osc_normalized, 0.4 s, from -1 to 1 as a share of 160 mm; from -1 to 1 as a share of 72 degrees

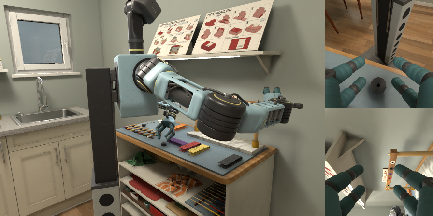R 569 -178 1213, 56 83 0, 0 0 -100, 45, tips 19 -31 131, 19 31 131, -19 31 131, -19 -31 131. L 225 251 951, -54 -55 -64, -71 70 -1, 41, tips 19 29 131, 19 -28 131, -19 -28 131, -19 29 131. Base. Camera -85 -911 1368, 25 95 -20, 96 -26 -2

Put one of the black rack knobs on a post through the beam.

[0.000, 0.000, 0.000, 0.000, 0.000, 0.000, 0.17, 0.000, 0.000, 0.000, 0.000, 0.000, 0.000, 0.000, 0.000, 0.000, 0.000, 0.000, 0.000, 0.002, 0.003, -0.060, 0.000, 0.000, 0.000, 0.26, 0.000, 0.000, 0.000, 0.000, 0.000, 0.000, 0.000, 0.000, 0.000, 0.000, 0.000, 0.000, 0.000, 0.000, 0.000]
